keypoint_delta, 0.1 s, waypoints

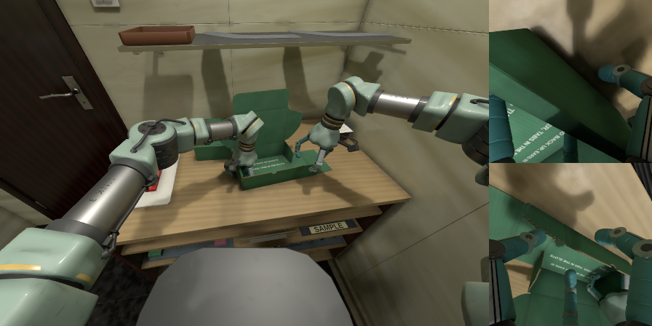R 236 405 441, -14 99 1, -93 -13 -35, 68, tips 0 -42 144, 36 21 144, -37 21 144. L -10 513 470, -11 99 0, -99 -11 -1, 57, tips 0 45 142, 28 -16 133, -27 -16 133. Base. Head 0 43. Camera 518, 0 68 73, 100 0 0

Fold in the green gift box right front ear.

R501501502495500497504501499t500500500i500500500m500500500 L500516500510502499498498498t500490496i500500500m500500500 B500501500 E498500
